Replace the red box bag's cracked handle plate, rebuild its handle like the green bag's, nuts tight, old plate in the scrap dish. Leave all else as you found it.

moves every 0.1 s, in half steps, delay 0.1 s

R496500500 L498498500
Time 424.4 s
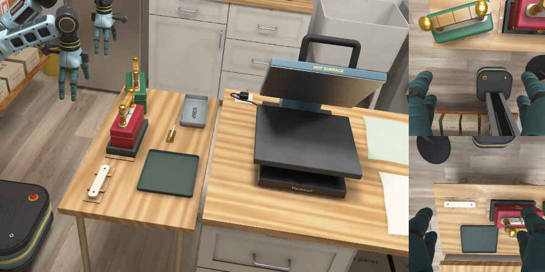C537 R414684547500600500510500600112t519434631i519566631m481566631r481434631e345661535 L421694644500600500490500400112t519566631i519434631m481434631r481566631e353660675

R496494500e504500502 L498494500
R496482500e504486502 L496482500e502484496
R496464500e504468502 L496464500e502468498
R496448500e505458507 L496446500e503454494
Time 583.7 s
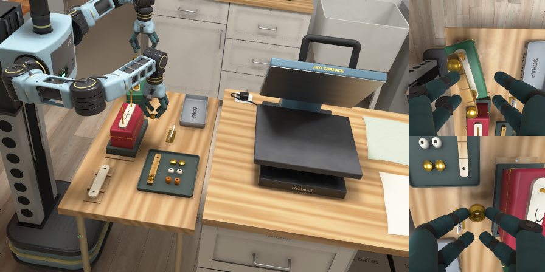C537 R475727579500600501401500512019t518483631i519518631m481511629r481488629e431674515 L457706663500600500599500488044t519530631i519470631m481470631r481530631e416674724

R525600428
R520600442e494540483
R514598457e497536492
R506584476
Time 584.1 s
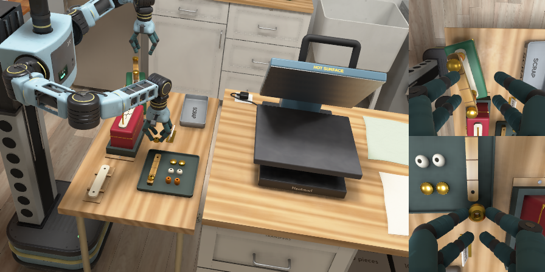C537 R480747566500600500401500512019t518483631i519518631m481511629r481488629e429682509 L457706663500600500599500488044t519530631i519470631m481470631r481530631e416674724

R501566490
R498544498t500505499i499491497
R496530500
R498516500500500500500i499491497
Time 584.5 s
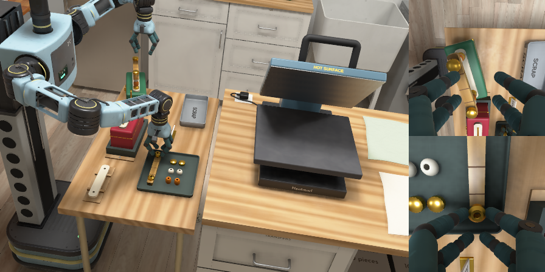C537 R481760563500600500401500512019t518483631i519518631m481511629r481488629e429687509 L457706663500600500599500488044t519530631i519470631m481470631r481530631e416674724

Ri499491497
Ri499491497
Ri499491497
Ri498491497
